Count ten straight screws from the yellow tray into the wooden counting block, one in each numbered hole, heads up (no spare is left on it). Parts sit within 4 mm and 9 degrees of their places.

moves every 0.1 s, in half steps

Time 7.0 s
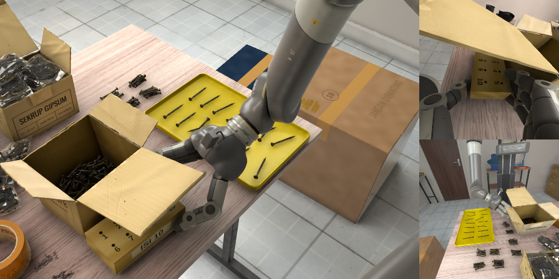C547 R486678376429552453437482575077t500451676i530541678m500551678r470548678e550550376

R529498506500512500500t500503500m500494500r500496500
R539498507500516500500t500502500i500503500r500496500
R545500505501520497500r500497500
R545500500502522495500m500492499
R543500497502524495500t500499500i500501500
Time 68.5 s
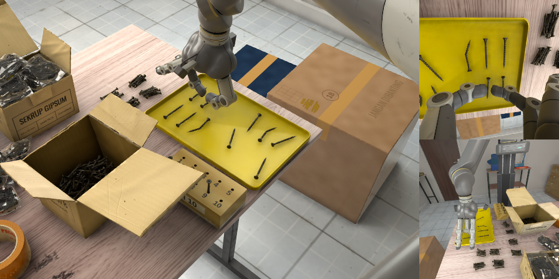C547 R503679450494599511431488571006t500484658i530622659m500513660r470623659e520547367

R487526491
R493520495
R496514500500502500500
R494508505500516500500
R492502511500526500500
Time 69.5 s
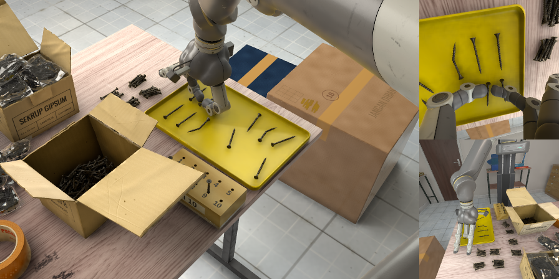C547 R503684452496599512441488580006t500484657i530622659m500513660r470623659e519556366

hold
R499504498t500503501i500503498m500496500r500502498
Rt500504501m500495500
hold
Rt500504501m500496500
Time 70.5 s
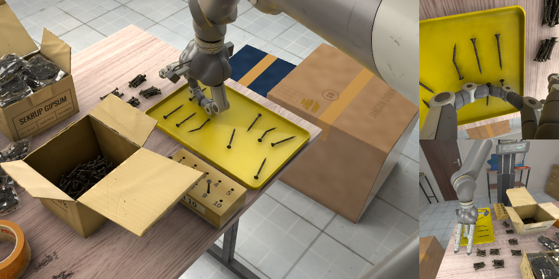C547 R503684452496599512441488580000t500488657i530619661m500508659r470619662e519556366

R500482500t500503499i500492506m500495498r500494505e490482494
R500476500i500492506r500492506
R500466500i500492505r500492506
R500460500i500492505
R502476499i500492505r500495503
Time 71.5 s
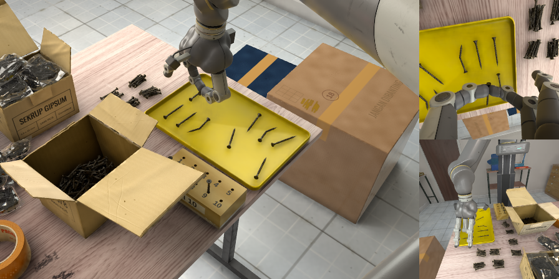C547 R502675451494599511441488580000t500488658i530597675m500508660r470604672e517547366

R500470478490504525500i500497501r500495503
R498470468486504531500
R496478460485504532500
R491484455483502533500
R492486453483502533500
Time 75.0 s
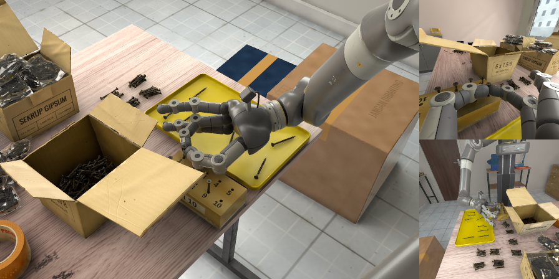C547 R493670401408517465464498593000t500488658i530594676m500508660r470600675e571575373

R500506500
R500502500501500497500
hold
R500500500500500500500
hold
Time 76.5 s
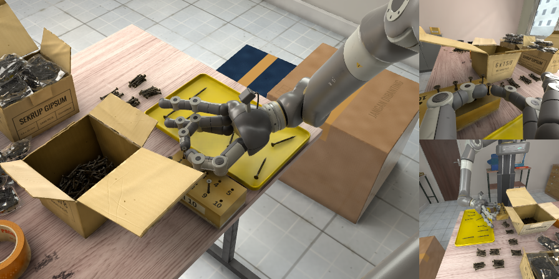C547 R493670401408517465464498593005t500484658i530613666m500513660r470613666e571576373

Ri500512491r500512491
Ri500509493r500509493
R503496501
R507492505502500499500i500502498r500502498
R512484516509500491500
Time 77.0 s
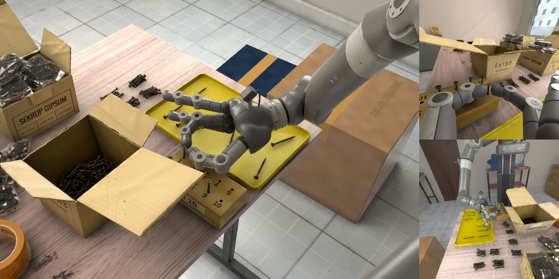C547 R494669402408519465464497593005t500484657i530624658m500513660r470624658e571575373

R515476526516500483500r500501499
R511478537523500478500
R505488542525500474500
R501496548527500473500
R500500551527498473500e462442505
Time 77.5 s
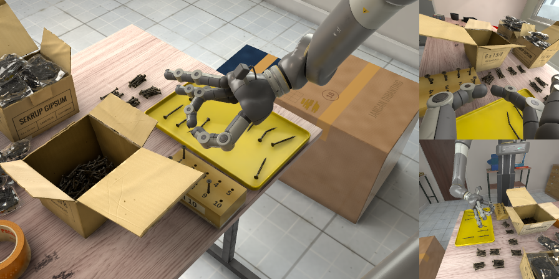C547 R497666414415546473462485591005t500484657i530624657m500513660r470624657e569555377

R501504553527496473500
R498506555527496473500
R499508556526496472500
R500508555526496472500
R500510555524494472500
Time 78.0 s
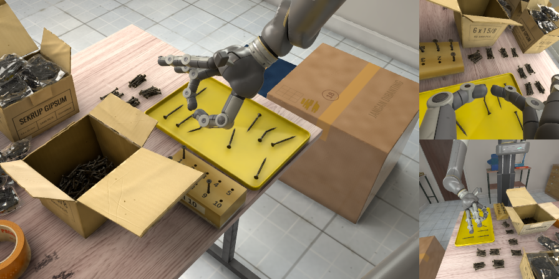C547 R497669429432571484453474584005t500484657i530624657m500513660r470624657e558546377

R501510557524492472500
R501510553524492471500
R500508551524492471500
R500508551524492471500
R501506548523492469500
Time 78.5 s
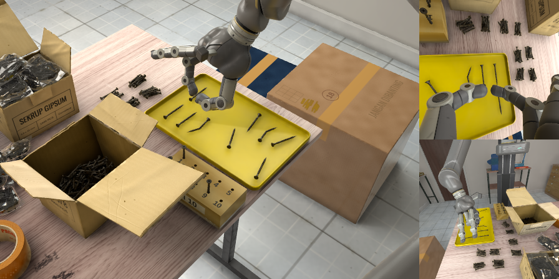C547 R498672444454589496439472574005t500484657i530624657m500513660r470624657e544544375

R501504544520490468500
R499504543520490468500
R499506538520492468500
R500508536517492467500
R499516530515492471500
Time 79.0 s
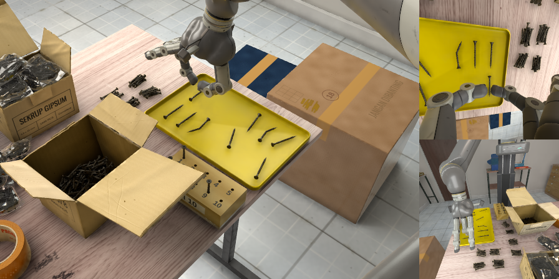C547 R499673455480598508426479565005t500484657i530624657m500513660r470624657e528548371

R498524519511494477500
R502518508507498488500
R501506502
hold
hold
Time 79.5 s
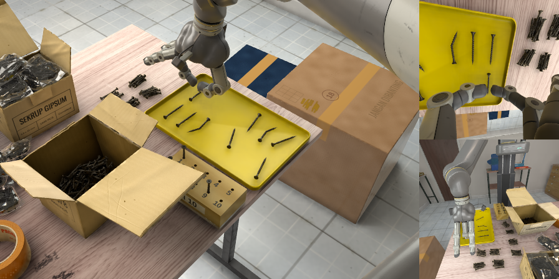C547 R499676458490599513423484562005t500484657i530624657m500513660r470624657e523553369

hold
hold
R493520495499498498500
R486536494
R488536495
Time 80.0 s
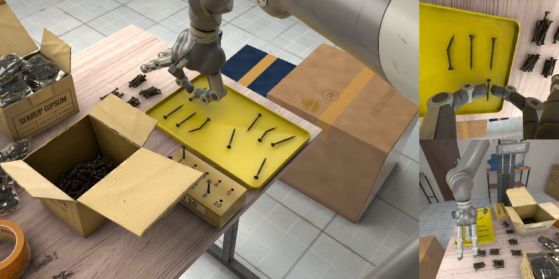C547 R497682457490599512422485561005t500484657i530624657m500513660r470624657e523558368

R497522499
R502514499501500502500
R502510499
hold
hold
Rt500504501m500494499
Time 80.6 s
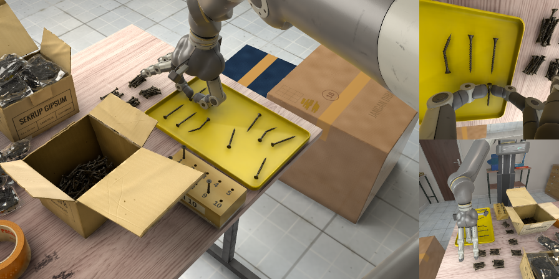C547 R497684457490599512422484561005t500485657i530624657m500513660r470624657e523561368

hold
Rm500495500
Rt500503501m500497500
Rt500499500i500499501m500498499r500499501
Rt500501499i500494505m500495497r500495504
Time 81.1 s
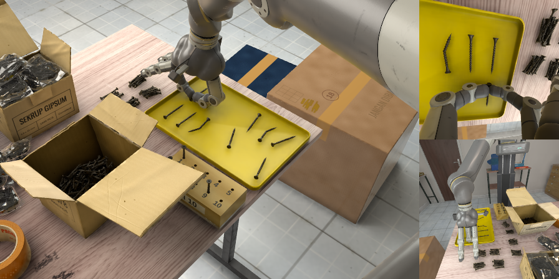C547 R497684457490599512422484561000t500488658i530624657m500509660r470624657e523561368

R498500501t500501498i500493506m500494496r500493506
R500494500t500503499i500492506r500493506
R500486500i500492506m500495498r500492506
R500478500i500492506r500492506
R499472498t500503498i500492505r500492506
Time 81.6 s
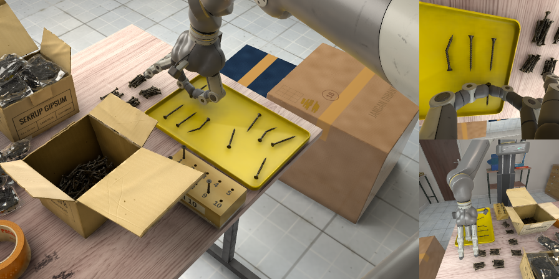C547 R497681457490599512422484561000t500488658i530612667m500508660r470613666e523558368

R500464500i500492505r500492505
R500468500i500492505r500492505
R500484500i500492505
Ri500492505r500493504
R500500500i500493504
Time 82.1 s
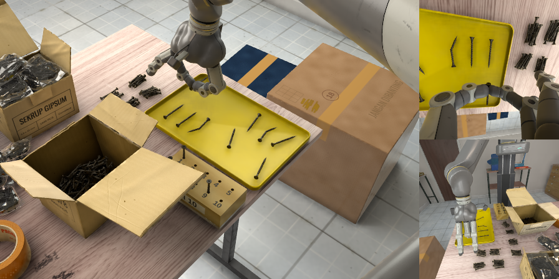C547 R497676457490599512422484561000t500488658i530601674m500508660r470603673e522552368

hold
R503490492496502506500r500497501
R505476478492508520500
R507470463490512529500i500499500r500497501
R506476453487512533500r500496501e555438517
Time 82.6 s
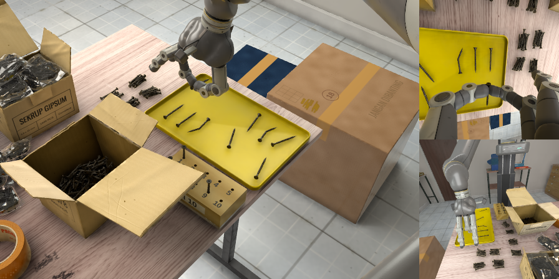C547 R498671451475596508430476567000t500488658i530597676m500508660r470598675e528542370

R505484446485512532500
R505486446483512533500i500498501
R506486444481512534500
R507486441481512534500
R505486442480510532500
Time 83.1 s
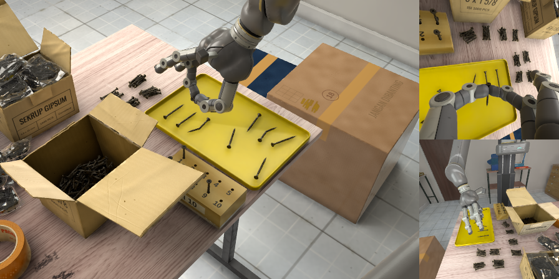C547 R498667435447585499447468578000t500488658i530595676m500508660r470594676e547532374

R505486442477510531500
R505486442476510532500
R505484442476510532500
R503482443475508530500
R504482445475508530500
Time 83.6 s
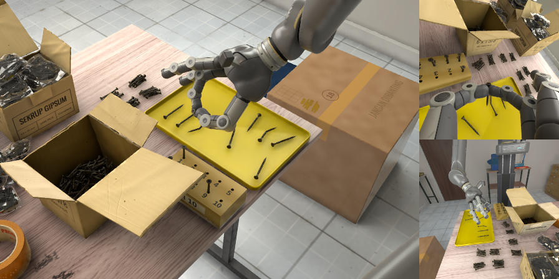C547 R498661419425565488463474589000t500488658i530595677m500508660r470594676e566533376

R505482446475506530500
R505480446475506530500
R506482448474504528500
R504482449472502529500
R503484452472502529500e532544498
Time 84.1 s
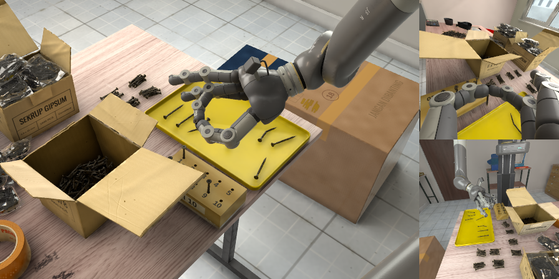C547 R499655404410539480473487595000t500488658i530595677m500508660r470594676e579541375

R502486454474500528500e528550498
R501496462477500525500
R502512472481500520500
R502518481487498515500
hold
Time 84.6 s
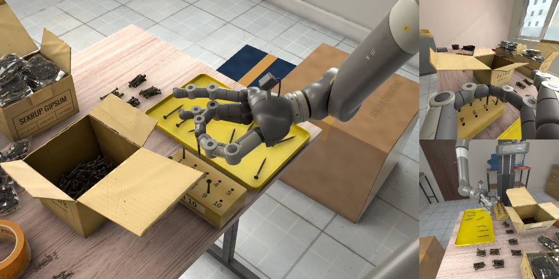C547 R499656396405517475474499597000t500488658i530595677m500508660r470594676e585555374

hold
hold
Rt500504497m500496498
R498504501
R496512500
R495520498
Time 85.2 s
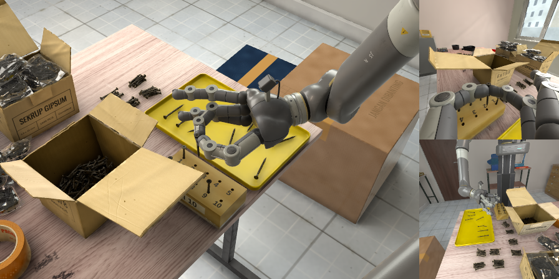C547 R499657396405517475474498597000t500488658i530595677m500508660r470594676e585557374

R495522498
R496516500
R497510499
R500510500
R500512500
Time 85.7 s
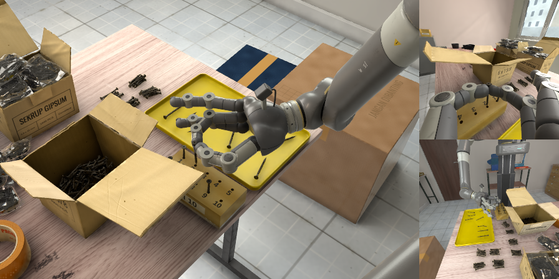C547 R498662396405517475474498597000t500488658i530595677m500508660r470594676e584561374

R502514499
R504520500
R505526502
R503530501
R500526500
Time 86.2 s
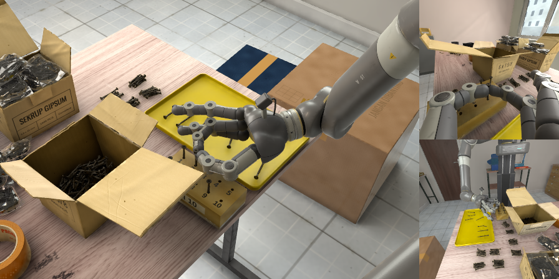C547 R499668396405517475474499597000t500488658i530595677m500508660r470594676e583568373

R500518500
R500510500
hold
hold
hold
Rt500502498m500498499
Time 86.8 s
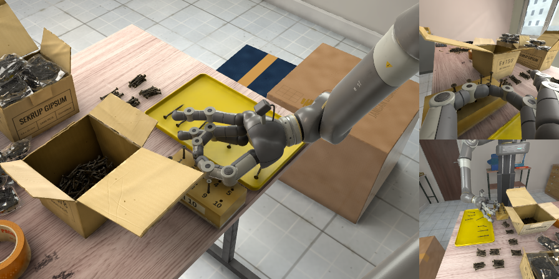C547 R499670396405517475474498597000t500488658i530595677m500508660r470594676e582570373

Rt500501500m500499500
Rt500498500m500502500
Rt500497500m500503500
Rt500497500i500502499m500505500r500502499
Ri500516491r500514493
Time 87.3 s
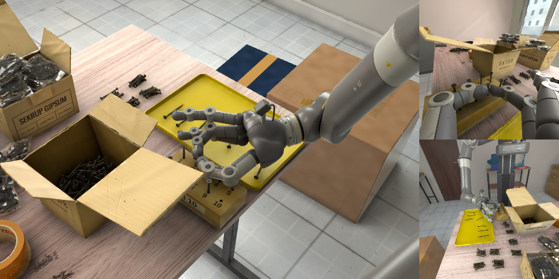C547 R499670396405517475474498597002t500485658i530595677m500511660r470595676e582570373

Ri500517491m500503500r500517491
Ri500517490r500521488
Ri500515489r500515490
Ri500511491r500513490
R503498501i500510492
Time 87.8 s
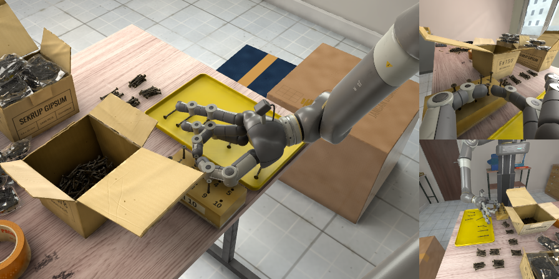C547 R499670396405517475474498597005t500485658i530618662m500513660r470619662e582570373

R505494502i500506495r500505495
R513488505506500495500r500503498
R523480511517500489500
R527478518523498484500i500502498
R525484519528496480500
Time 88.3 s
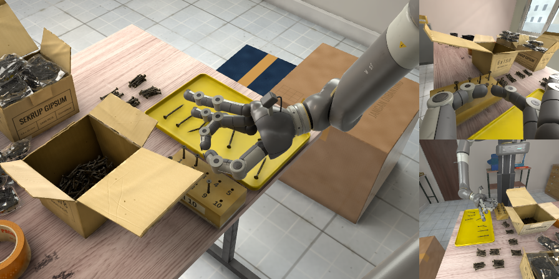C547 R503667399406527477473490596006t500485658i530622660m500513660r470625657e585560374

R518488518530496479500
R513490518529494477500
R513492518529492477500e479432503
R511494519529492477500
R511496519526492476500
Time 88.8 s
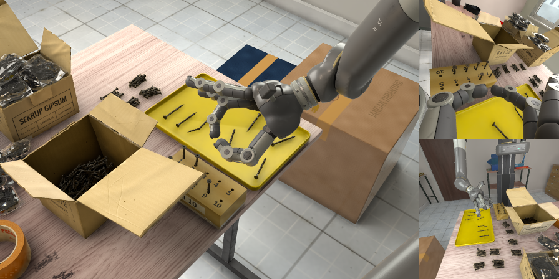C547 R508665404415549482465472589006t500485658i530622659m500513660r470625657e583541375

R512498516526490476500
R511498517526488476500
R508498516526488476500
R509498518526488476500
R508500516525486474500
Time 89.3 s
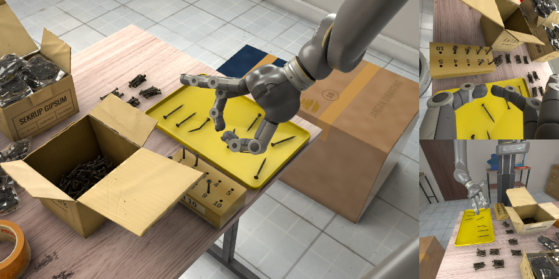C547 R511665409432572490447460575006t500485658i530622659m500513660r470625657e576527374

R508500516523484473500
R508502516523484473500
R508504516521484474500
R508504516520484472500
R506504517520484472500
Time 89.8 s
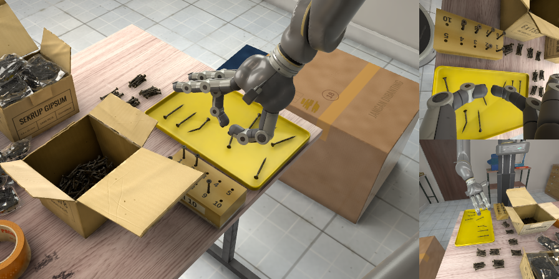C547 R514666414453588498427462557006t500485658i530622659m500513660r470625657e564518372

R505506515517482472500
R506508517517482472500
R506512517517482472500
R507516514515480471500
R505520515512480470500
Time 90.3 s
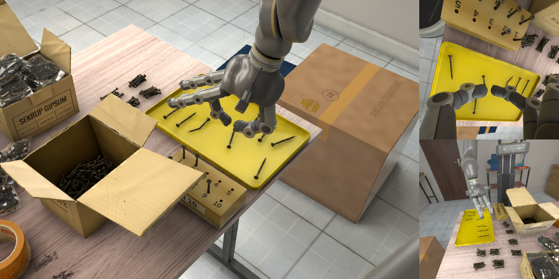C547 R517669419477597506410476537006t500485658i530622659m500513660r470625657e544515369

R504528513511484472500
R503536512509488478500
R504532507505492487500
R503516501502496495500
hold
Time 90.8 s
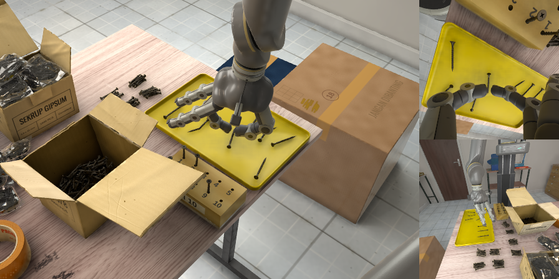C547 R518677421492599511404490526006t500485658i530622659m500513660r470625657e529521366

hold
hold
R495520494
R492538488
R496536491
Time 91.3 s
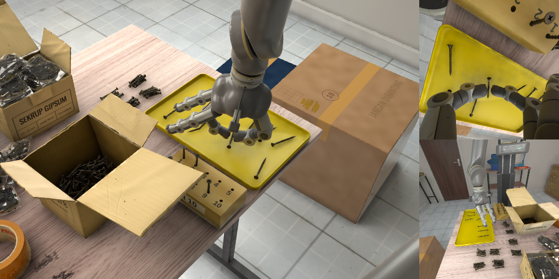C547 R517681420492599511404490526006t500485658i530622659m500513660r470625657e528524367

R497524499
R500514500
R499508498
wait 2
Rt500503501i500502498m500496500
Rt500504501m500495500
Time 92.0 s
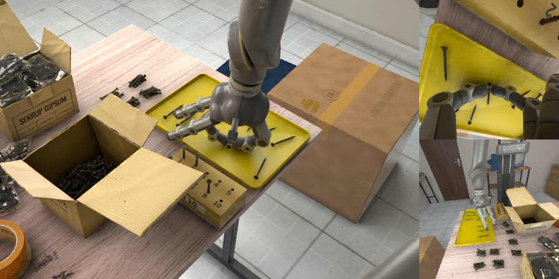C547 R517684420492599511404490526005t500485657i530622659m500513660r470625657e528527368

Rm500495500
Rt500503501m500496500
Rt500499500m500499499
Rt500500499i500502498m500496497r500498502
Rt500501499i500498502m500495497r500494505
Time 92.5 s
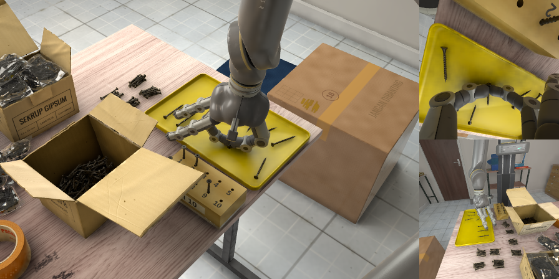C547 R517684420492599511404490526000t500488657i530621660m500509660r470624658e528527368

R500498500i500496504r500493506
R500490500i500495504r500492506
R500482500t500503499i500495504r500492506
R499474498i500495504m500496498r500492506e491478491
R500466500i500495503r500492505
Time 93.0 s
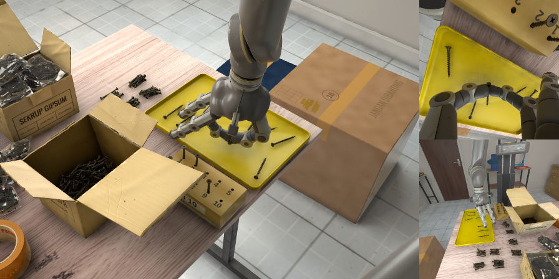C547 R517680420492599511404489526000t500488657i530613667m500508660r470612667e528524367

R500464500i500495503m500495498r500492505
R503476501t500503498r500492505
Ri500494504r500492505
Rt500504498i500493504r500492504
hold
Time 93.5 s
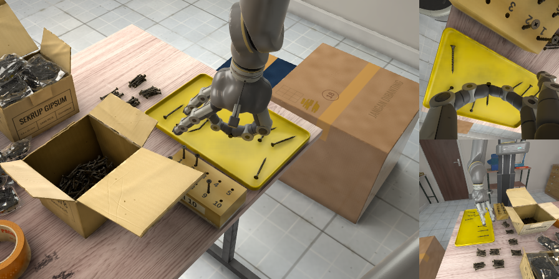C547 R517676420492599511404490526000t500488658i530604672m500508660r470600674e527520366

R499496498
R498478492496508511500i500496502r500496502
R497462488491516522500
R499460485489518528500i500496502
R496466482487518529500
